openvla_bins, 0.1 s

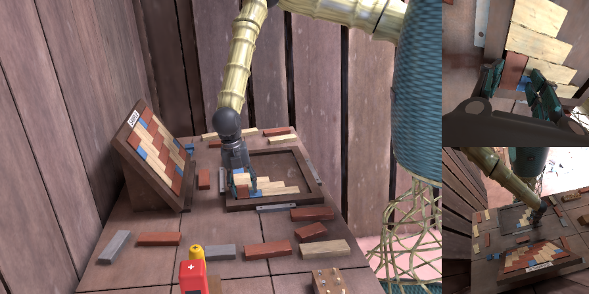R 73 128 1133, 25 88 41, 97 -23 -9, 54. Base. Camera 642, -10 -90 -42

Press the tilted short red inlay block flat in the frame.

128 128 128 128 128 128 123 128 128 128
